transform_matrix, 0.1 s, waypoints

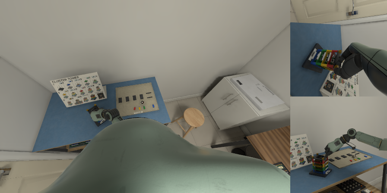R 495 304 156, 70 17 -69, -23 97 0, 3, tips 19 39 148, 22 69 150, 8 53 77, -14 52 67. Base. Camera 96 -13 941, 52 -11 -85, -20 -98 0
matrix: -0.675 -0.227 0.702 0.495 -0.154 0.974 0.167 0.304 -0.722 0.004 -0.692 0.156; gripper: 0.003; thumb: 0.019 0.039 0.148; index: 0.022 0.069 0.150; middle: 0.008 0.053 0.077; ring: -0.014 0.052 0.067
base: 0.000 0.000 0.000

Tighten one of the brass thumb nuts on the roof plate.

matrix: -0.673 -0.237 0.701 0.498 -0.163 0.971 0.173 0.303 -0.722 0.002 -0.692 0.156; gripper: 0.006; thumb: 0.018 0.037 0.148; index: 0.021 0.071 0.149; middle: 0.008 0.053 0.076; ring: -0.014 0.051 0.068
base: 0.000 0.000 -0.001
